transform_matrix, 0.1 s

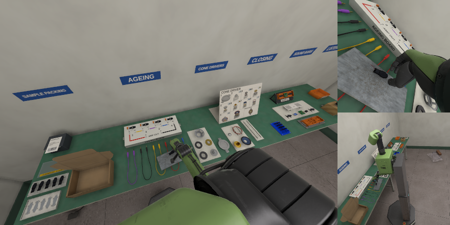R 387 -216 47, 0 -12 -99, 100 4 -1, 24, tips 15 27 125, 24 67 126, 7 67 125, -10 40 66. Base. Camera 119 -34 857, 57 -28 -77, -44 -90 0
matrix: -0.037 0.999 -0.004 0.387 0.992 0.037 -0.121 -0.216 -0.121 -0.008 -0.993 0.047; gripper: 0.024; thumb: 0.015 0.027 0.125; index: 0.024 0.067 0.126; middle: 0.007 0.067 0.125; ring: -0.010 0.040 0.066
base: 0.000 0.000 0.000

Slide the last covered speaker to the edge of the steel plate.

matrix: -0.033 0.999 -0.007 0.387 0.993 0.032 -0.115 -0.214 -0.115 -0.010 -0.993 0.046; index: 0.024 0.066 0.126
